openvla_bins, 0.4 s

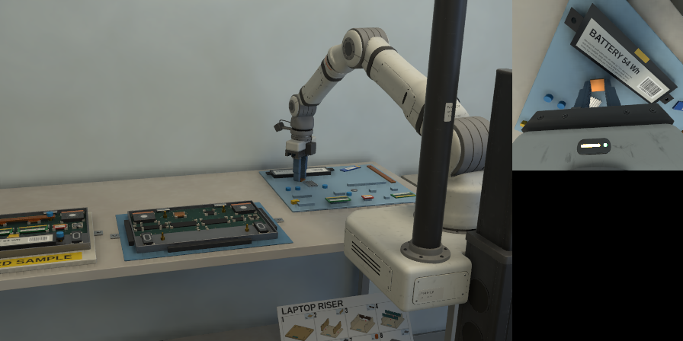R 137 17 1938, -2 96 29, 56 -23 79, 25. Base. Camera 1430, 1 -95 -30

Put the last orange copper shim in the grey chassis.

124 105 114 128 123 126 44 128 128 128
